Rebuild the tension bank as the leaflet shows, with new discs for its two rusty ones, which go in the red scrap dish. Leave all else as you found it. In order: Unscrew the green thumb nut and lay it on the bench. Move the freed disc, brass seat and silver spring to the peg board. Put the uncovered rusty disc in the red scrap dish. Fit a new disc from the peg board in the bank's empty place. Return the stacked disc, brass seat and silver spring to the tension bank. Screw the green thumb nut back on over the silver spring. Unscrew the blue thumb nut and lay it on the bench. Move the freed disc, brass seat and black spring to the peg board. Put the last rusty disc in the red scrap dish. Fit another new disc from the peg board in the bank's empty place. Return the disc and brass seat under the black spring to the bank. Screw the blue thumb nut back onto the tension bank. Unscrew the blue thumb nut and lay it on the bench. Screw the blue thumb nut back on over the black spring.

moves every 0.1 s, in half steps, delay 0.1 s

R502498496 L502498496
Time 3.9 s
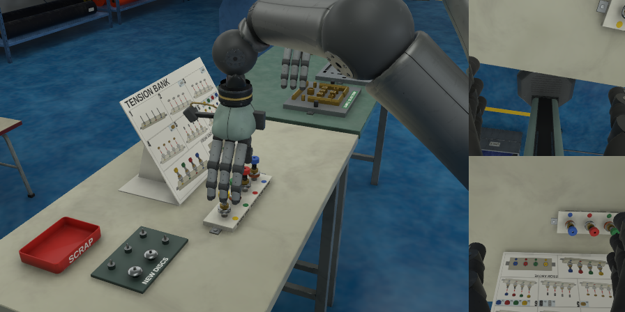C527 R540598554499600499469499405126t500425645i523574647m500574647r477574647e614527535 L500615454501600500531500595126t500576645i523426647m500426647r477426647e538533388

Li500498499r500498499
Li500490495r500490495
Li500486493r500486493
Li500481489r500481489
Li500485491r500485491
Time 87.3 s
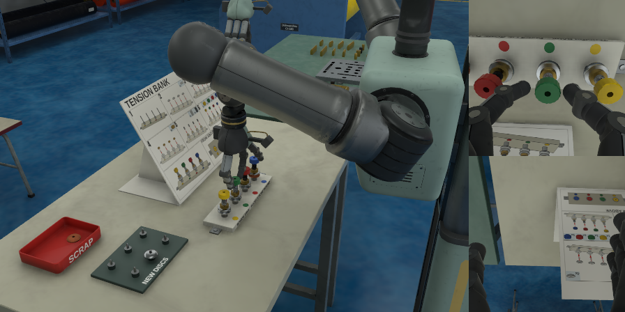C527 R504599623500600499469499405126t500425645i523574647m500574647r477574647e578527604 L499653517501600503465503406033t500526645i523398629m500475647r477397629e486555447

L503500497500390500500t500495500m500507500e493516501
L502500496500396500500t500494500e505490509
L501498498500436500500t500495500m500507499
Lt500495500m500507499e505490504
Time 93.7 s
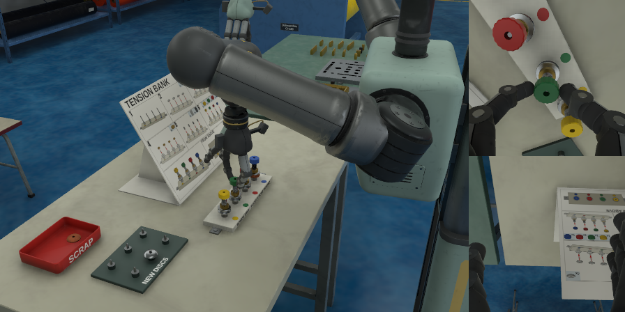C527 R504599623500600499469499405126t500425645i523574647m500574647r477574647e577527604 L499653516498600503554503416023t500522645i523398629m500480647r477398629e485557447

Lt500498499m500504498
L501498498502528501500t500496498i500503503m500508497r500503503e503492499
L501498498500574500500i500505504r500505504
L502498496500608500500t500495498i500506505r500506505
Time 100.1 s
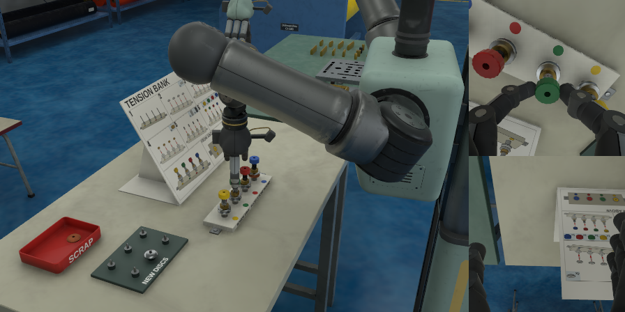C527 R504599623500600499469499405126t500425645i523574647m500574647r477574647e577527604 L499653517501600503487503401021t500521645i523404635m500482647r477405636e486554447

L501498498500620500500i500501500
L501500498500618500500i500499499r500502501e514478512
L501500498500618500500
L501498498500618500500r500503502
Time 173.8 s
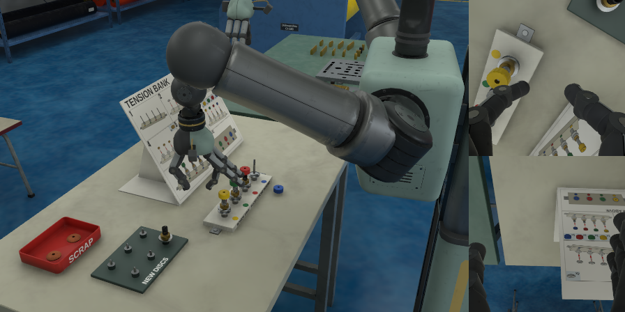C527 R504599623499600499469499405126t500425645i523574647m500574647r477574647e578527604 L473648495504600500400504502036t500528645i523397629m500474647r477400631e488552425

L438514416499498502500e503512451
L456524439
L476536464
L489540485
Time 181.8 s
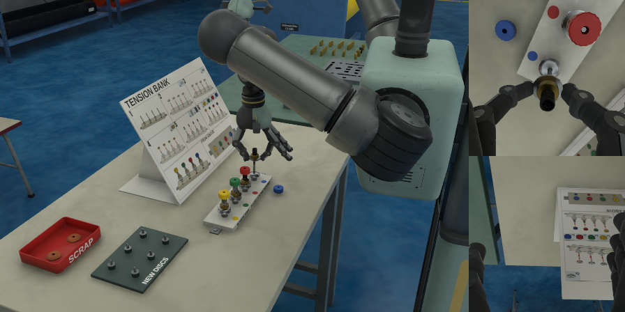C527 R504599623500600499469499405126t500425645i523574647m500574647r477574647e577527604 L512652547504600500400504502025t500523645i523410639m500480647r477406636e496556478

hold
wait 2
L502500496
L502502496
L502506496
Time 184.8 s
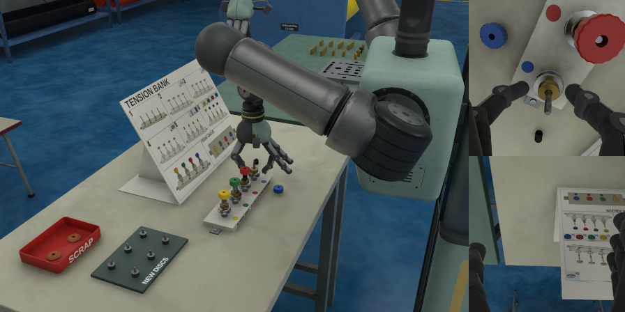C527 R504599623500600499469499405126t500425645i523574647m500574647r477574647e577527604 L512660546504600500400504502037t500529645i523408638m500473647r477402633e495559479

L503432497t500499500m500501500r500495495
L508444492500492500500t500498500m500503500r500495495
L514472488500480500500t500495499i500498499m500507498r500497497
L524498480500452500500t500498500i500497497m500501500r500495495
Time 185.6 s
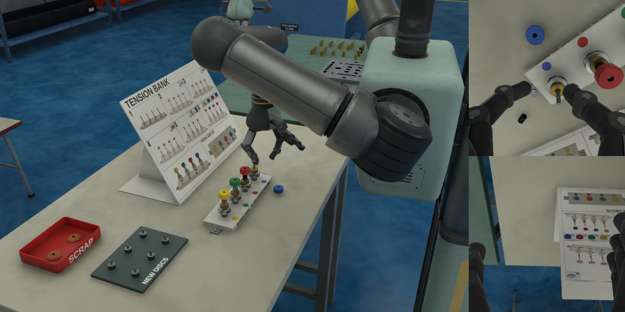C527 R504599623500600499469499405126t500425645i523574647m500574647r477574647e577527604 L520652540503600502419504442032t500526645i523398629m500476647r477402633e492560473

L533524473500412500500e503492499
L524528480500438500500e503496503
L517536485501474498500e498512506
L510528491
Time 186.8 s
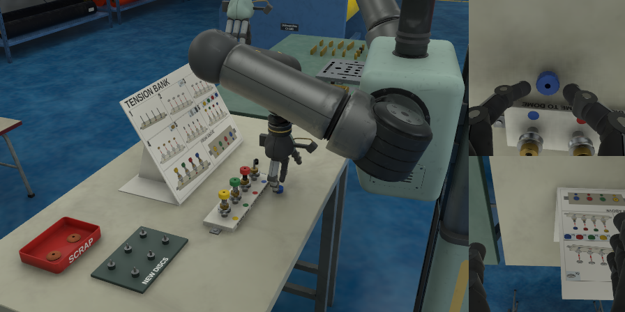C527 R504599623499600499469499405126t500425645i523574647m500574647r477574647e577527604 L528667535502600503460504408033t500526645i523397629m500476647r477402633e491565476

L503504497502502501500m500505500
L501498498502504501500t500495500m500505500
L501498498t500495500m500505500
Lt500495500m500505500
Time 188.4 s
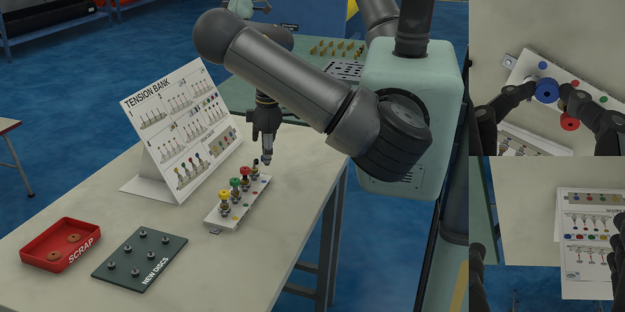C527 R504599623500600499469499405126t500425645i523574647m500574647r477574647e577527604 L517648542500600503521503402021t500521645i523411640m500482646r477407637e495554473

L476502516500454500500r500500499e501512513
L485518509r500499499
L495516502r500502501
Lr500504503
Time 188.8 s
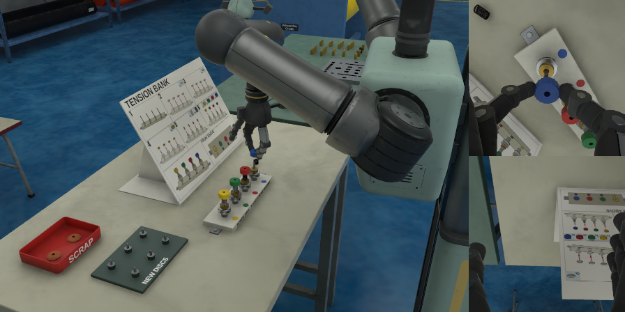C527 R504599623500600499469499405126t500425645i523574647m500574647r477574647e577527604 L512649546499600503547503412021t500521645i523411640m500482646r477409638e494556476

L501498498
hold
Lt500495498r500500499
L502502496
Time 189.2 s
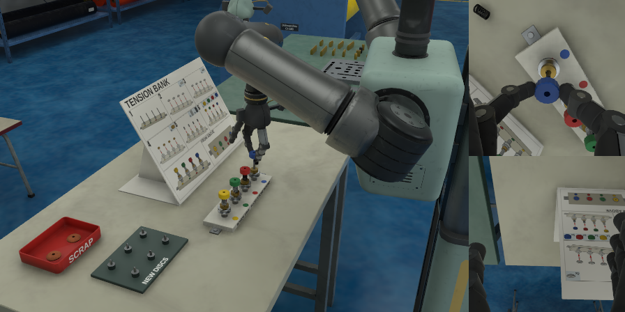C527 R504598623499600499469499405126t500425645i523574647m500574647r477574647e577527604 L512650546499600503547503412021t500521645i523411640m500482646r477413641e494556476

L503504497r500500499
L503506497
L502506496
L502504496
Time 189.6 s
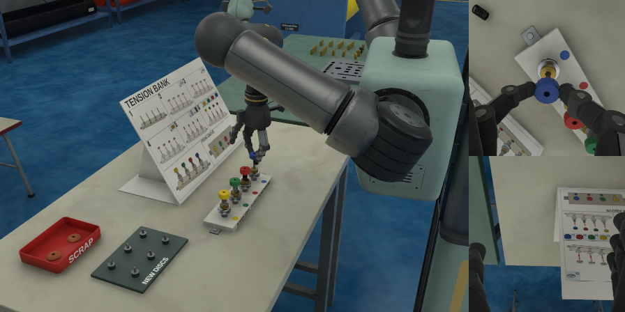C527 R504599623500600499469499405126t500425645i523574647m500574647r477574647e577527604 L512651546499600503547503412020t500520645i523411640m500482647r477413640e494557476

hold
hold
L501504498502546501500
L501510498500592500500
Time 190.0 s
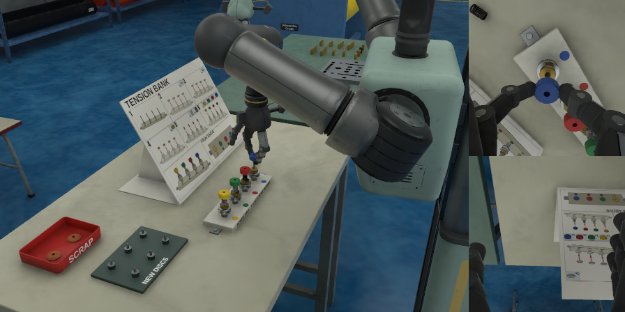C527 R504599623500600499469499405126t500425645i523574647m500574647r477574647e577527604 L512651546499600503543503410020t500520645i523411640m500482647r477413640e494557476

L501506498500606500500e512478503
L501500498500606500500
L501500498500610500500
L501500498500610500500e517476505
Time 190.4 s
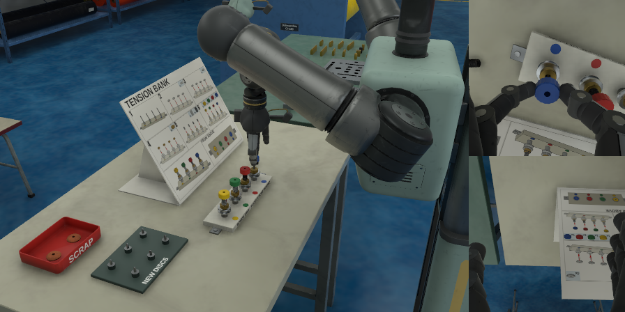C527 R504598623499600500469499405126t500425645i523574647m500574647r477574647e577527604 L512653546502600503465503406020t500521645i523411640m500482646r477413640e497552476

L500500500500610500500
L500500500500610500500e525472513
L500500500500610500500
L501500498500610500500
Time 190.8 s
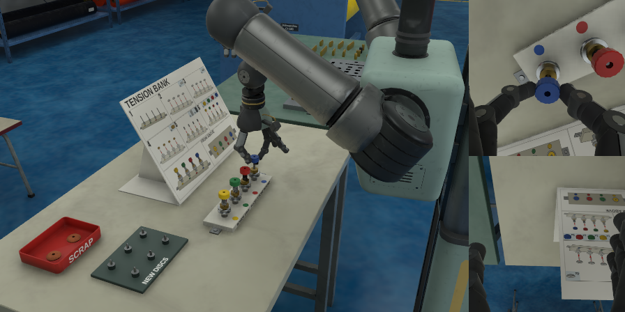C527 R504598623500600500469499405126t500425645i523574647m500574647r477574647e577527604 L512653546503600501411503454020t500521645i523411640m500483646r477413640e501547477

L500498500500608500500e532474516
L502500501500608500500
L503500499500610500500
L503498499501608498500
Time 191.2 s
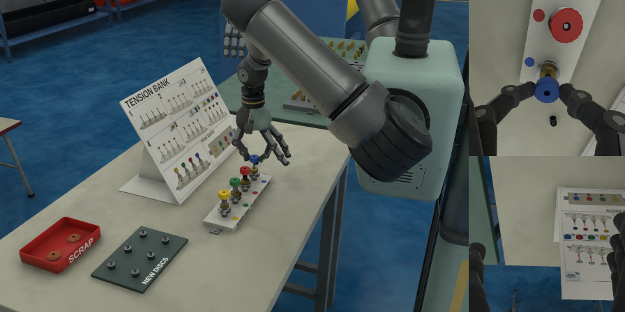C527 R504599623500600499469499405126t500425645i523574647m500574647r477574647e577527604 L512653546503600497410504544020t500520645i523411640m500482646r477413640e509540481

L503500499501608498500e521488513
L503500499502608501500e509498510
L503498499502610501500e502504505
L503500499500610500500e502504505
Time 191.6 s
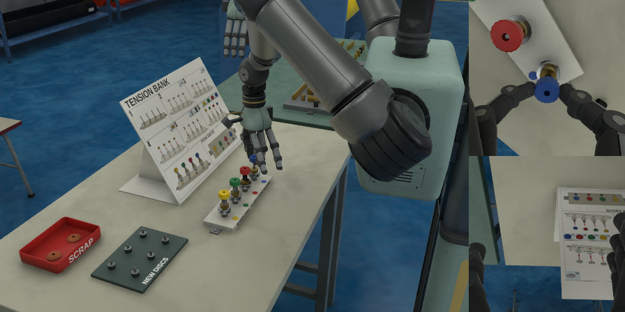C527 R504598623500600499469499405126t500425645i523574647m500574647r477574647e577527604 L512653546501600496473504596020t500520644i523411640m500482646r477413640e512538483

L503500499500608500500e502502505
L503498499500610500500e501500503
L503500497500608500500e502500501
L503500497500608500500e498500499
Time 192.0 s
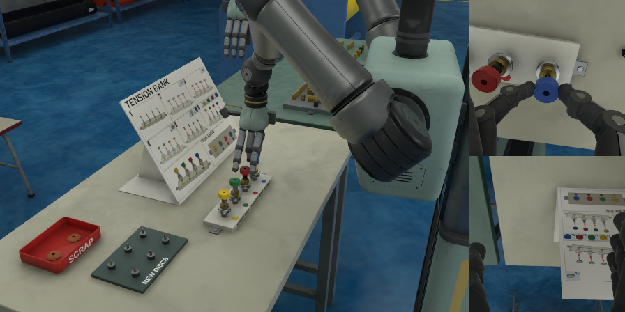C527 R504599623500600499469499405126t500425645i523574647m500574647r477574647e577527604 L512653546498600497552504585020t500520644i523411640m500481646r477413640e513538483

L501498498500610500500
L501500498500608500500e502496496
L503500497502610501500e492504492
L501500498500604500500t500497499i500496497m500506499r500500501e494500493
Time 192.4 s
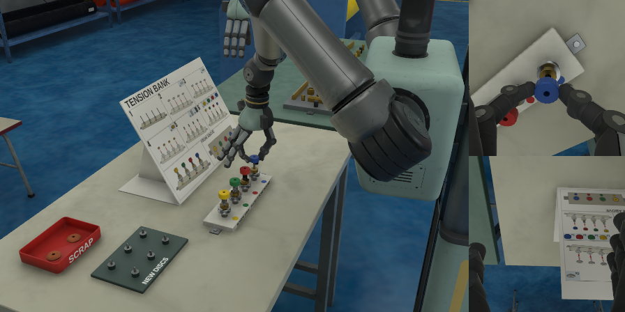C527 R504599623499600499469499405126t500425645i523574647m500574647r477574647e577527604 L512653546496600499598504519020t500520644i523411640m500482646r477413640e513537482

L501498498500582500500t500499500i500499499m500502500r500500501
L501498498500546500500t500501500i500499500m500499500r500501500
L503500499500480500500r500501500
L501500498500420500500t500501500
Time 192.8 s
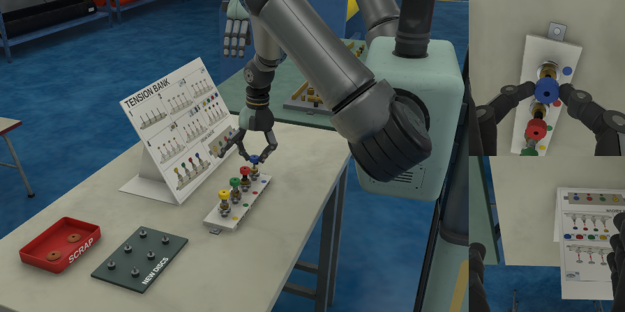C527 R504599623499600499469499405126t500425645i523574647m500574647r477574647e577527604 L512653546496600501596504472022t500521645i523413641m500481647r477414641e514536482

L501498498500392500500t500501500i500499500m500499500
L502498496502388501500t500504500m500497500
L502498496502386501500t500504500m500496500
L501498498500388500500t500503500i500498498r500497498
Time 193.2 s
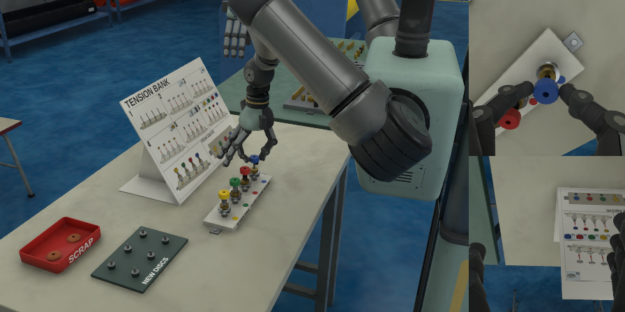C527 R504599623500600499469499405126t500425645i523574647m500574647r477574647e577527604 L512653546496600499587504550027t500523645i523412640m500478647r477414641e507542481

L501500498500388500500t500502500i500493495r500490494
L503500497500388500500i500488491r500488492
L502498496500388500500r500489492e478530500
L501498498500388500500i500494495r500493494
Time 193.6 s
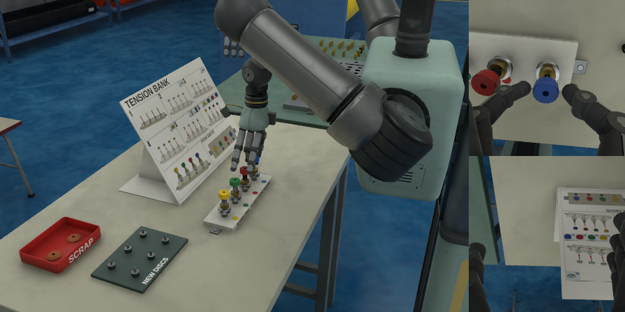C527 R504599623499600499469499405126t500425645i523574647m500574647r477574647e577527604 L512653546499600496519504598032t500525645i523406636m500475647r477404634e502549481

L501498498502386501500i500496497r500495496
L502500496500388500500i500496497
L502500496500390500500i500493494
L501498498500386500500i500496496e491512496
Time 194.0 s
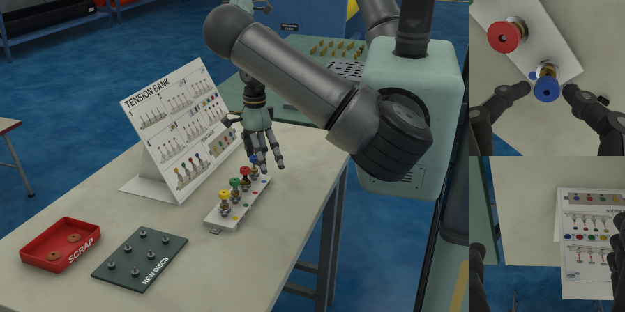C527 R504599623499600499469499405126t500425645i523574647m500574647r477574647e577527604 L512653546502600497438504579032t500526645i523401633m500475647r477397629e496557479

L501498498500388500500i500497497e495504496
L502498496499388502500e496504494
L502500496500386500500i500499499e492508492
L502498496500388500500e490508492
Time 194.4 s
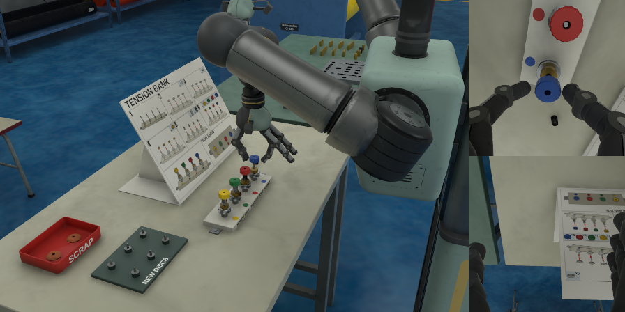C527 R504599623499600499469499405126t500425645i523574647m500574647r477574647e577527604 L512653546503600499400503505032t500526645i523398629m500475647r477397629e495558477

L502498496500388500500e494504493
L501498498500390500500
L501498498502388501500e496502494
L502500496502388501500e497500497
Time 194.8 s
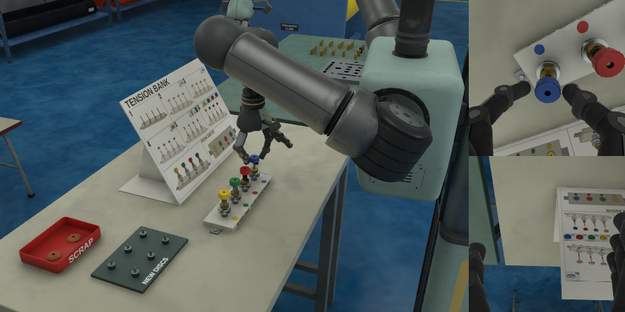C527 R504599623500600499469499405126t500425645i523574647m500574647r477574647e577527604 L512653546503600502430504428032t500526645i523398629m500475647r477397629e493559476

L503498497500386500500e502496501
L503498497501386498500t500499500m500503500e501502503
L501498498500388500500t500495500m500506500e505496504
L502498496500394500500e504498506
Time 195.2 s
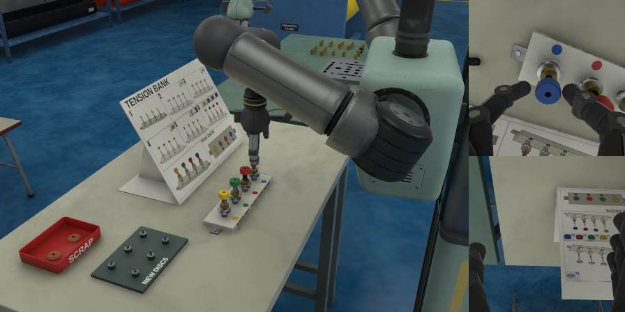C527 R504599623499600499469499405126t500425645i523574647m500574647r477574647e577527604 L512653546500600503509503400031t500525645i523398629m500477647r477397629e494558476

L503498497502434501500t500495500m500506499
L503500497502478501500t500495500m500506499
Lt500500501m500501500
Lt500497499i500502502m500506498r500502502
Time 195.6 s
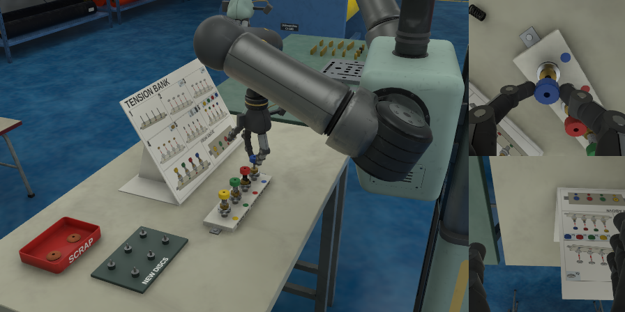C527 R504598623499600499469499405126t500425645i523574647m500574647r477574647e577527604 L512653546498600504548504412021t500521645i523398629m500481647r477397629e494558476

L501498498500510500500i500506505m500507497r500506505
L501498498500550500500t500495498i500506505m500508497
L501498498500594500500i500506505r500506505e511478500
L502498496500616500500i500506505m500507498r500506505
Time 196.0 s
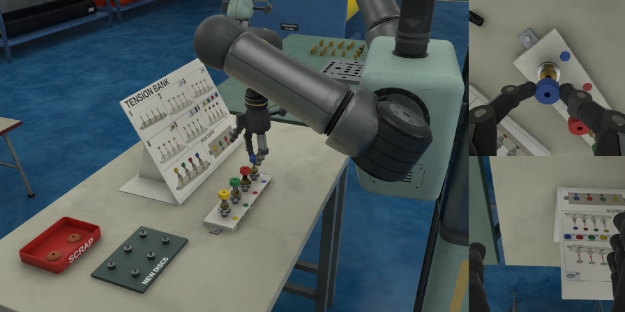C527 R504599623500600499469499405126t500425645i523574647m500574647r477574647e577527604 L512653546500600504523504403021t500521645i523403634m500482646r477403634e495556476

L501498498500620500500i500507505r500506504e518470503
L499498497500618500500i500504503r500502502
L501498498500616500500
L500498500500618500500i500502501r500502501e525472513
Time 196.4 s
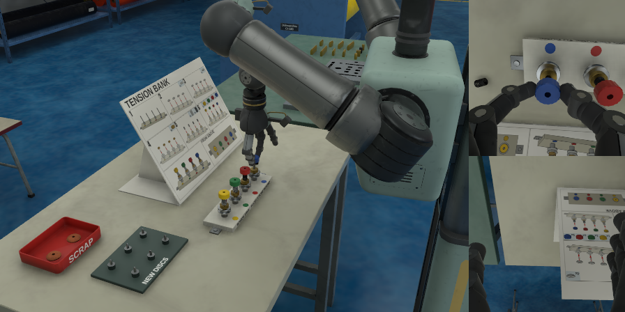C527 R504598623499600499469499405126t500425645i523574647m500574647r477574647e577527604 L512653546503600502438504422020t500521645i523409638m500483646r477407637e499550477

L500498500500616500500i500501500r500501501
L500498500500618500500
L500498500500618500500i500503501r500501501e534470516
L502498501502620501500i500503502r500499499
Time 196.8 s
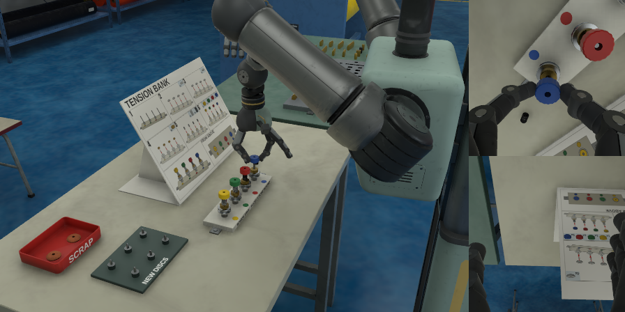C527 R504598623500600500469499405126t500425645i523574647m500574647r477574647e577527604 L512653546504600499400504499020t500521645i523410639m500483646r477408638e505543480

L502498501502620501500e540470519
L502498501500618500500
L502498501500618500500
L502498501500616500500
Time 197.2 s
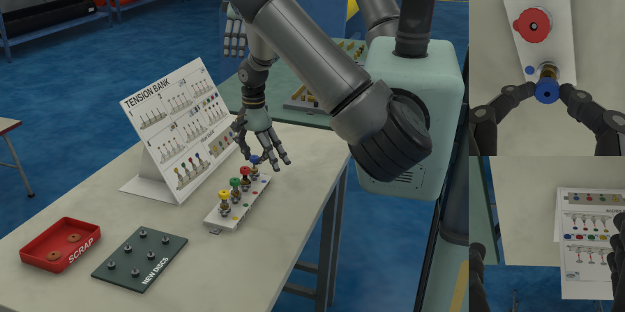C527 R504598623500600500469499405126t500425645i523574647m500574647r477574647e577527604 L512653546502600497438504578020t500521645i523413641m500482646r477410639e514537483

L504500500500612500500e511498509
L504500500500612500500e493508501
L503498499501612498500e499502502
L503498497500614500500e502498501
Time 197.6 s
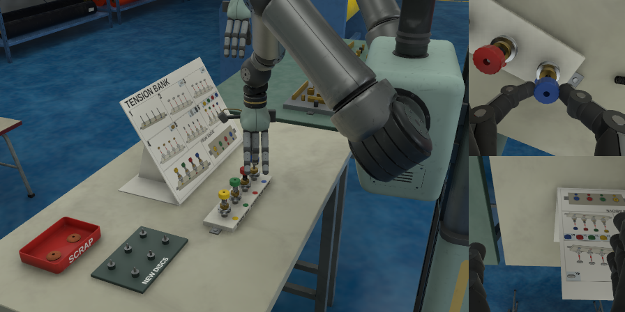C527 R504599623500600499469499405126t500425645i523574647m500574647r477574647e577527604 L512653546499600496519504598021t500520645i523413641m500482647r477410640e516536484

L505498498500612500500e500500500
L503498497500612500500e503498499
L503500497500612500500e499500497
L503498497500612500500e499498497
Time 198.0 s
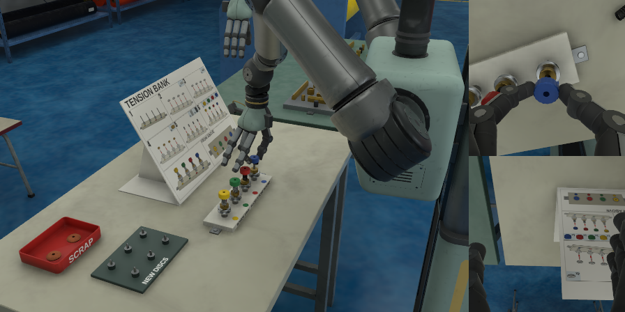C527 R504599623500600499469499405126t500425645i523574647m500574647r477574647e577527604 L512653546496600498586504551021t500520645i523413641m500482647r477410640e516535484

L502498496500614500500e500498496
L502498496500598500500t500498499m500504499r500498499
L502498496500572500500t500501500m500500501r500499500
L501500498500516500500m500499500
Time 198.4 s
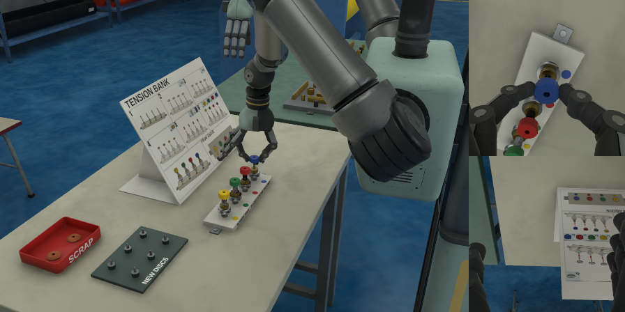C527 R504599623500600499469499405126t500425645i523574647m500574647r477574647e577527604 L512653546496600501598504482021t500520645i523413641m500481647r477410640e517534483

L501498498500446500500t500501500e463528495
L501498498501400498500t500501500m500499499
L501500498501388498500t500502500m500499500
L501500498500388500500t500504500m500496500
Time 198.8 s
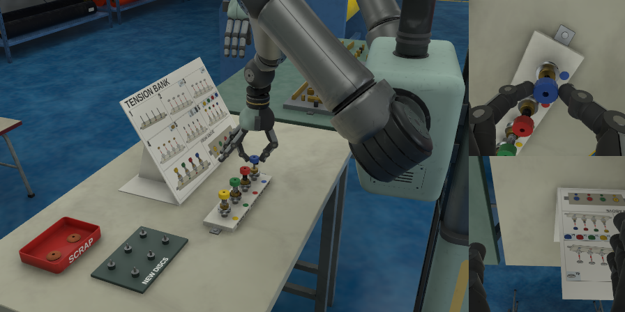C527 R504599623500600499469499405126t500425645i523574647m500574647r477574647e577527604 L512653546497600500598503520025t500522645i523413641m500479647r477411640e510539482

L503498497499390502500t500504500
L503498497499388502500t500503500i500494496r500494496
L501498498500388500500i500489493
L501498498502390501500i500488491r500490492
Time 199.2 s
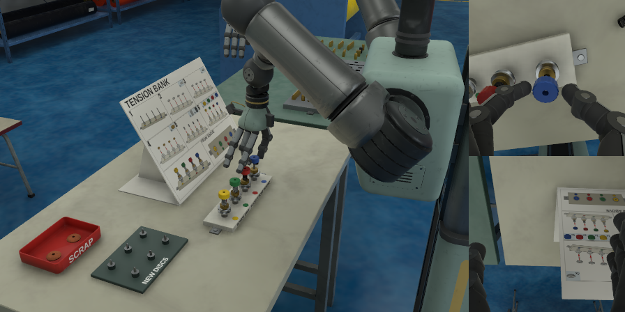C527 R504598623499600499469499405126t500425645i523574647m500574647r477574647e577527604 L512653546498600497549504587032t500526645i523410639m500476647r477409639e504546481

L501500498500386500500i500491493e478530500
L501500498500386500500r500493494
L501498498500386500500i500497498r500493494
L502498496500390500500i500496496r500493494e483522495
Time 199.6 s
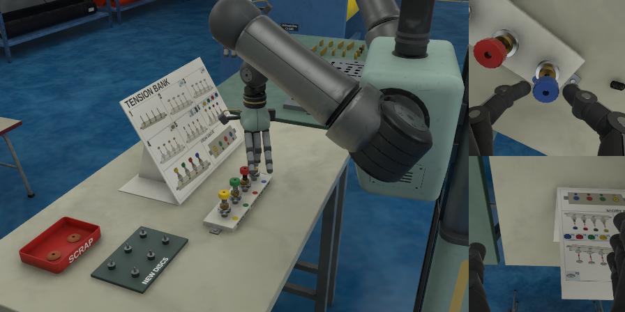C527 R504599623499600499469499405126t500425645i523574647m500574647r477574647e577527604 L512653546501600497466504594032t500526645i523401633m500476647r477404635e499553480

L502498496499390502500r500494494
L503498497500388500500r500496496
L502500496500388500500e484524491
L499500497500388500500r500496496e494506493
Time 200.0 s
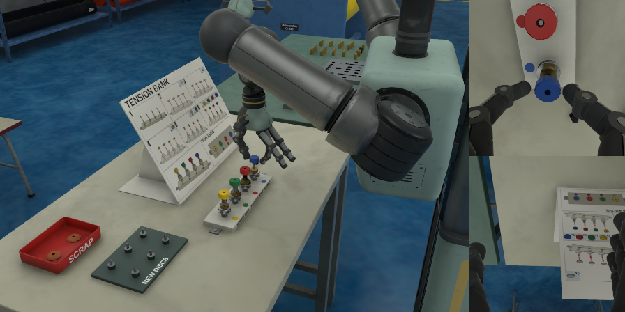C527 R504599623499600499469499405126t500425645i523574647m500574647r477574647e577527604 L512653546504600498407504536032t500526645i523398629m500476647r477400632e495558478

L501498498500390500500r500496496e496502494
L502498496500386500500e492508492
L504498495500386500500e494504493
L502498496502386501500
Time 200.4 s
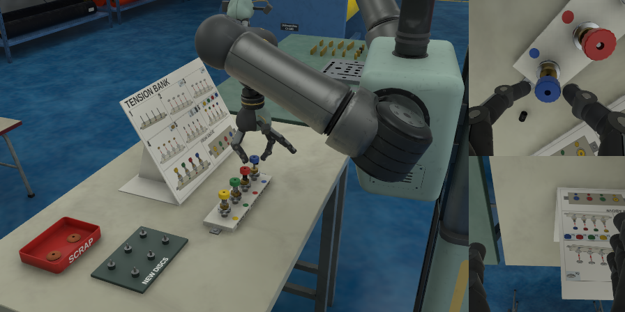C527 R504599623499600499469499405126t500425645i523574647m500574647r477574647e577527604 L512653546504600501412504453032t500526645i523398629m500476647r477400632e494558476

L501498498500388500500e499500497
L502500496500386500500e502498501
L503498497500388500500e504494502
L503498497500388500500t500497500m500504499r500497497e499502502
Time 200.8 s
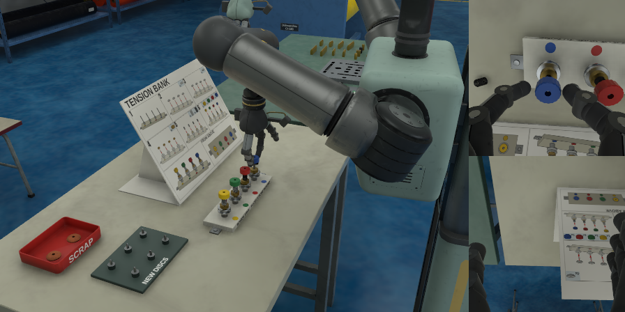C527 R504599623500600499469499405126t500425645i523574647m500574647r477574647e577527604 L512653546501600503477503403032t500526645i523398629m500476647r477400632e494558476

L501498498502386501500t500495500m500506499e500504504
L501500498502414501500m500505500e505494504
L502498496500460500500t500495500m500504500
Lt500495500m500504500
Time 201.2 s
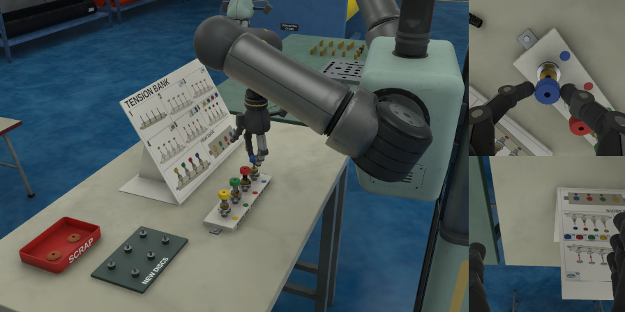C527 R504599623500600499469499405126t500425645i523574647m500574647r477574647e577527604 L512653546499600503546504411024t500522645i523398629m500480646r477401632e494557476

Lt500499500m500501500
Lt500498499i500502502m500506498r500498498
L501498498500528500500t500497498i500504504m500507497r500501501
L501500498500574500500t500496499i500506505m500508498r500502502
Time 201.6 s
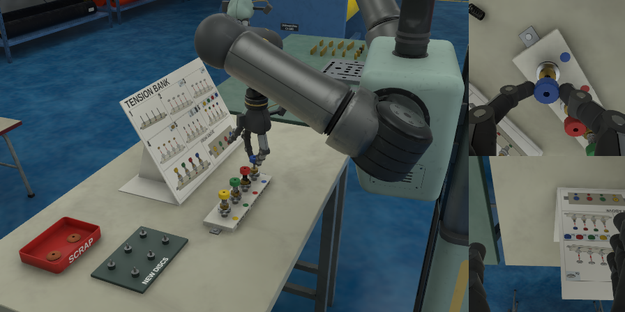C527 R504599623500600499469499405126t500425645i523574647m500574647r477574647e577527604 L512653546499600503547503412022t500521645i523398629m500481647r477401632e494558476

L501498498500606500500i500506505r500503502e513474499
L501498498500618500500t500495499i500506505r500503502
L501498498500618500500i500506505m500506498
L501498498500618500500i500504503r500504503e519472506
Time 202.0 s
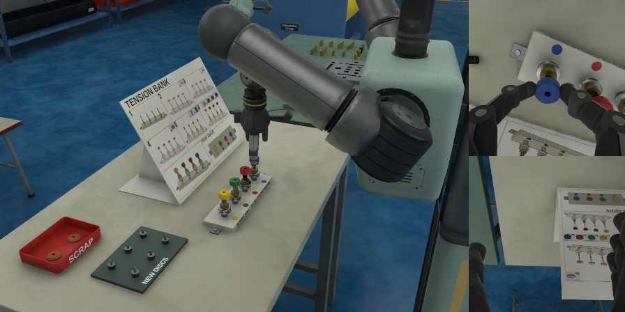C527 R504598623499600499469499405126t500425645i523574647m500574647r477574647e577527604 L512653546501600503468503405021t500521645i523405636m500482647r477406636e497552476

L501500498500618500500i500501500r500505503
L501498498500618500500e527470513
L501498498500618500500
L500500500500616500500r500503502e534472516
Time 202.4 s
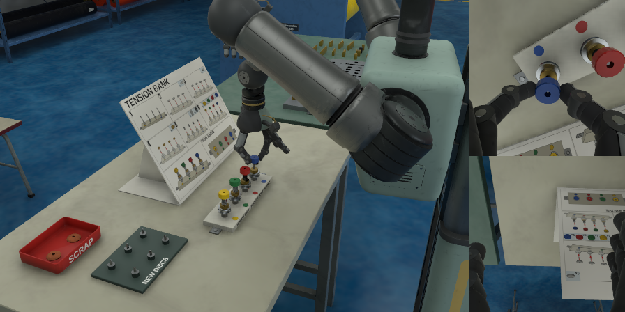C527 R504598623500600499469499405126t500425645i523574647m500574647r477574647e577527604 L512653546503600500406503467021t500521645i523411640m500482646r477411639e503545478

L502500501500618500500
L503498499500618500500
L503498499501618498500e539474521
L502500501501618498500
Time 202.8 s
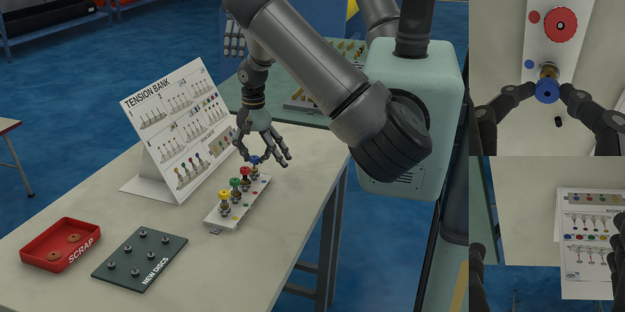C527 R504598623500600500469499405126t500425645i523574647m500574647r477574647e577527604 L512653546503600498410503543021t500521645i523411640m500482646r477413641e509540481

L503498499500614500500e528486516
L503498499500614500500e511498509
L503500499500614500500e502502505
L503500497500612500500e501502503
